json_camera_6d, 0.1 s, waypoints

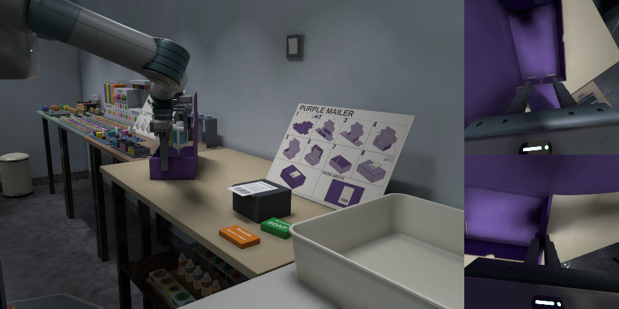R -232 41 1334, 0 98 22, 5 22 -97, 12. L -221 -69 1536, 0 98 22, -100 1 -5, 57. Base. Camera 386, 0 -98 -22
{"right": {"position": [-0.232, 0.041, 1.334], "rotation": [0.999, -0.011, 0.046, 0.047, 0.219, -0.974], "gripper": 0.012}, "left": {"position": [-0.221, -0.069, 1.536], "rotation": [0.050, 0.218, -0.975, -0.999, 0.010, -0.049], "gripper": 0.057}, "base": [0.000, 0.000, 0.000]}

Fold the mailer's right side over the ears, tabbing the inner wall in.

{"right": {"position": [-0.232, 0.041, 1.335], "rotation": [0.999, -0.010, 0.048, 0.049, 0.217, -0.975], "gripper": 0.009}, "left": {"position": [-0.221, -0.068, 1.536], "rotation": [0.048, 0.217, -0.975, -0.999, 0.000, -0.049], "gripper": 0.058}, "base": [0.000, 0.000, 0.000]}
